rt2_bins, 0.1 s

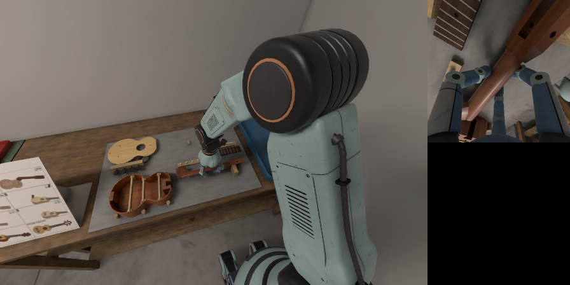R 399 113 43, 1 0 -100, -100 -7 -1, 30, tips 0 -23 147, 19 11 147, -19 12 147. Base. Camera 47 190 667, 62 -16 -77, -26 -97 0

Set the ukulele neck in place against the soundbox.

0 128 128 128 128 128 128 204 128 128 128 128 128 128 128 128 128 128 128 128
